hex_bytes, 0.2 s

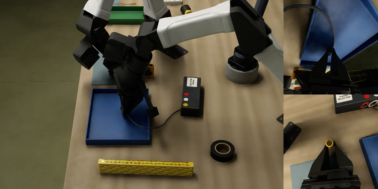R 18 858 1197, 64 77 -5, -8 0 -100, 19. L -50 862 1003, -30 94 19, -92 -23 -33, 11. Camera 884, 0 62 78, 100 1 0

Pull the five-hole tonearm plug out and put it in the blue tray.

800800800800800800E038097F88247FD7FE7F9E85
